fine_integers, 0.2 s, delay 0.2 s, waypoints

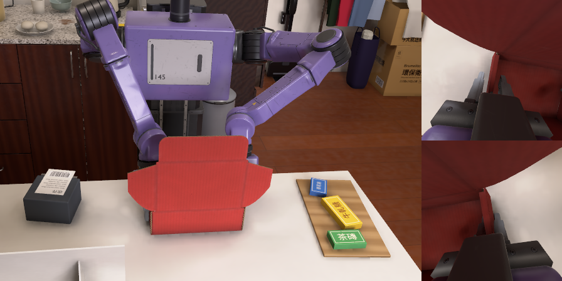R 499 -93 22, 39 1 -92, 4 -100 1, 14. L 489 148 64, 38 1 -92, 3 -100 0, 34. Base. Camera 1526 -121 873, -85 14 -51, 13 99 7
49894,-9255,2200,-30778,-601,-6240,1423,48943,14773,6412,-30759,-427,-6122,3417,0,0,0

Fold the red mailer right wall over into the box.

50064,-9207,1395,-30734,-729,-6191,946,46860,18130,12799,-31105,-563,-3828,3717,-3,0,10
